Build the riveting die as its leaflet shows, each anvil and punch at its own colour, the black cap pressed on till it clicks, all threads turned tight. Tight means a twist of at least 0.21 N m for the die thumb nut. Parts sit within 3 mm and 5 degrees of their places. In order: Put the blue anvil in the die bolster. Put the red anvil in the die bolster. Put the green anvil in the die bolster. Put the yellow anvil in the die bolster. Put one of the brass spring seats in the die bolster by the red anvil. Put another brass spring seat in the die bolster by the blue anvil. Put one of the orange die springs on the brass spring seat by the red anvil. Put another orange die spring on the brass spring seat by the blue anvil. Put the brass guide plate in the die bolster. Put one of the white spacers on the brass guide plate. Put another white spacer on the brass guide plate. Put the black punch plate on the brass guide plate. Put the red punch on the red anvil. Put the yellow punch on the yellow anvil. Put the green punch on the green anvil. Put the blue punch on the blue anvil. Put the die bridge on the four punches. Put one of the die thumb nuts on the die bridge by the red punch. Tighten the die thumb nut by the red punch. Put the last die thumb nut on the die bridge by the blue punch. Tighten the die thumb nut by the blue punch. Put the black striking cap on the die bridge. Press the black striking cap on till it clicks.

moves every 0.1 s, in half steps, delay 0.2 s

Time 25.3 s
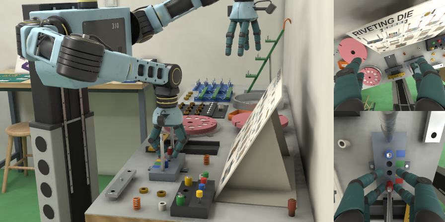C515 R496604542500600500402500522025t519480631i519521631m481515630r481485630e449528486 L553535563500600500445500416112t519566631i519434631m481434631r481566631e535492636

R497504501
R497510501
R497514501
R497514501
hold
hold
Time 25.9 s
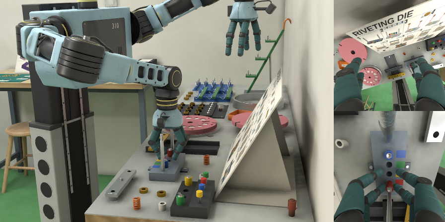C515 R496606542500600500402500522025t519480631i519521631m481515630r481485630e449529486 L553535563500600500445500416112t519566631i519434631m481434631r481566631e535492636

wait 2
Rm500496499r500504499
R499496502m500501500r500501500
R499482502t500499500m500502500r500499500
R502466501m500501500r500499500
R517456492500502500500
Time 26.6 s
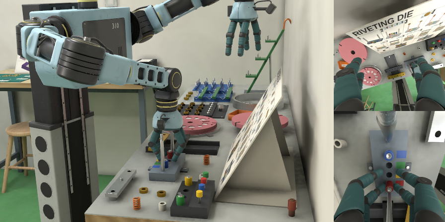C515 R496606542500600500403500522025t519480631i519521631m481517631r481485631e449529486 L553535563500600500445500416112t519566631i519434631m481434631r481566631e535492636

R538456480500504500500
R564460451500514500500m500502500r500496500
R579466421500526500500m500503500
R574472389500542500500t500501500
R557478365498552499500
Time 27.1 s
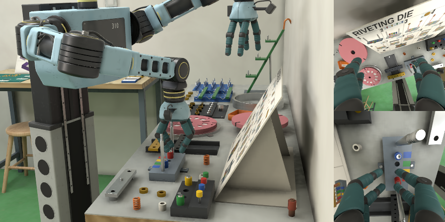C515 R505598536500600500404500528026t519479631i519521631m481518631r481482631e449525486 L553535563500600500445500416112t519566631i519434631m481434631r481566631e535492636

R531484350498562499500
R506490343498566499500
R482494344498570499500m500501501
R465500344498570499500e430496465
R450506349498570499500e426496467
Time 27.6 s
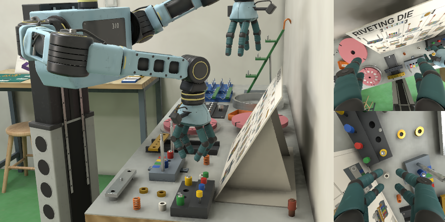C515 R512595507499600500424499564025t519480631i519521631m481520631r481480631e441524481 L553535563500600500445500416112t519566631i519434631m481434631r481566631e535492636

R440512356498568499500r500499500e430500472
R437520371498564499500e433504477
R439528390499554502500
R453540423499540502500
R469546453499524502500
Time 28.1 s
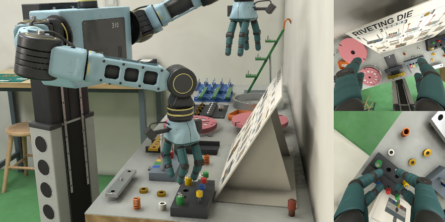C515 R501598479500600500460500592025t519480631i519521631m481521632r481479631e427524475 L553535563500600500446500416112t519566631i519434631m481434631r481566631e535492636

R484546477498512499500
R491540492
R496526499498502499500
hold
hold
